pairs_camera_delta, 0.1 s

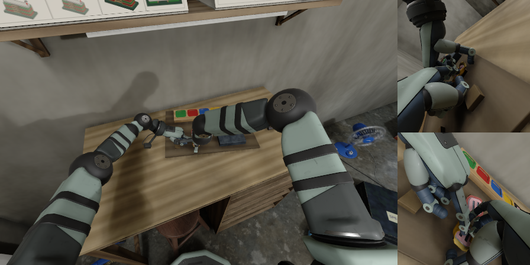R -14 54 737, -10 67 73, 5 -73 68, 35, tips 13 6 93, 13 71 93, 5 37 62, -8 33 55. L -76 53 749, 29 62 73, -95 23 19, 0, tips 27 -65 79, 24 -104 96, 5 -34 54, -8 -32 49. Base. Head -8 48. Camera 591, 0 -67 -74

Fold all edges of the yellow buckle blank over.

R: position x=+0 y=+3 z=+4 rotation rx=-0.4 ry=-0.1 rz=-0.1 grip=-8 thumb thumb_x=+0 thumb_y=+5 thumb_z=-2 index index_x=+0 index_y=-5 index_z=-2 middle middle_x=+0 middle_y=+0 middle_z=+0 ring ring_x=+0 ring_y=+0 ring_z=+0 | L: position x=+3 y=+9 z=+8 rotation rx=-0.6 ry=-1.5 rz=+1.7 thumb thumb_x=+0 thumb_y=+0 thumb_z=+0 index index_x=+1 index_y=+14 index_z=+7 middle middle_x=+0 middle_y=+0 middle_z=+1 ring ring_x=+0 ring_y=+0 ring_z=+0 | base forward=+0 left=+0 turn_left=+0.0
